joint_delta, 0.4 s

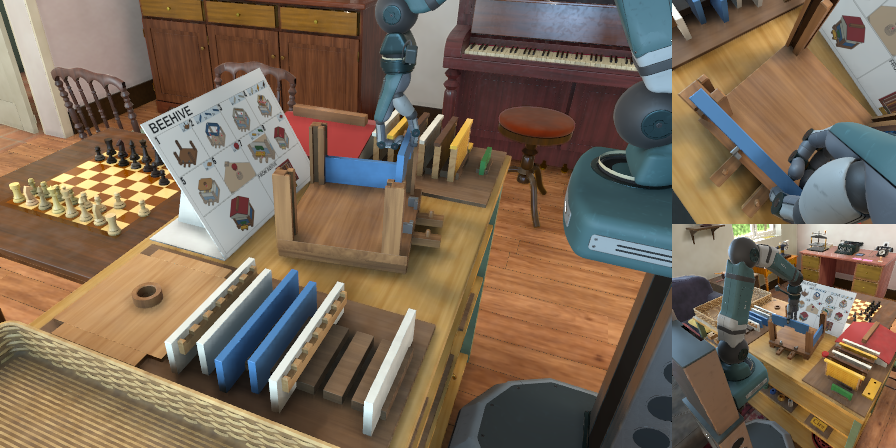R joints -6 17 110 59 -8, 440 48 220, -66 -15 -74, 72 18 -67, 0, tips 19 55 117, 23 68 95, 5 72 100. Torso joints 634. Base. Camera 192 964 611, 35 -77 -53, -91 -42 0

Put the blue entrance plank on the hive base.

R498539522439502499t502511493i500499502m500499501 B500500500
